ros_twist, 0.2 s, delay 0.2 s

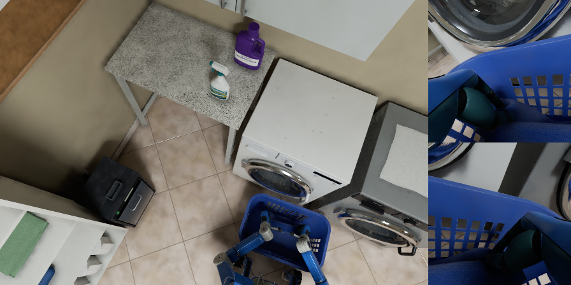R 571 -109 221, 17 27 -95, 84 -55 0, 0, tips 19 34 125, 17 51 125, 7 45 63. L 568 117 222, 18 -27 -95, -82 -57 0, 0, tips 20 -34 125, 17 -52 125, 7 -45 63. Base. Camera 246 414 2282, 33 11 -94, 32 -95 1

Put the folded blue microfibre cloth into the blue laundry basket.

right_twist: {linear: {x: 0.002, y: 0.000, z: -0.002}, angular: {x: 0.00, y: 0.00, z: 0.00}}
right_gripper: {position: 0.000}
right_thumb: {thumb_x: 0.000, thumb_y: 0.000, thumb_z: 0.000}
right_index: {index_x: 0.000, index_y: -0.006, index_z: 0.000}
right_middle: {middle_x: 0.000, middle_y: 0.000, middle_z: 0.000}
left_twist: {linear: {x: 0.001, y: 0.003, z: -0.003}, angular: {x: 0.00, y: 0.00, z: 0.00}}
left_gripper: {position: 0.000}
left_thumb: {thumb_x: 0.000, thumb_y: 0.000, thumb_z: 0.000}
left_index: {index_x: 0.000, index_y: 0.000, index_z: 0.000}
left_middle: {middle_x: 0.000, middle_y: 0.000, middle_z: 0.000}
cmd_vel: {linear: {x: 0.000, y: 0.000}, angular: {z: 0.00}}
